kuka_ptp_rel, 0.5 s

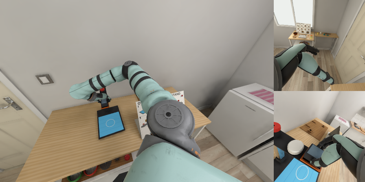R joints 81 60 -91 92 126 -135 -126, 472 -368 273, 27 -21 -94, -64 -77 -1, 37, tips 13 14 104, 18 64 105, 3 64 105. L joints 10 144 11 121 -97 57 -59, 433 302 602, 64 -40 -65, -43 -89 13, 81, tips 13 10 103, 18 -89 104, 3 -89 105. Torso joints 424. Base. Head -60 37. Camera 38 -76 721, 39 -69 -60, -87 -50 0

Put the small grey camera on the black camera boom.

R: PTP_REL {A1 -0.73, A2 -0.24, A3 0.24, A4 -0.36, A5 -0.87, A6 0.50, A7 -0.40}
R: GRIP(22.6)
L: PTP_REL {A1 -0.15, A2 0.09, A3 0.12, A4 -0.06, A5 0.04, A6 -0.03, A7 0.04}
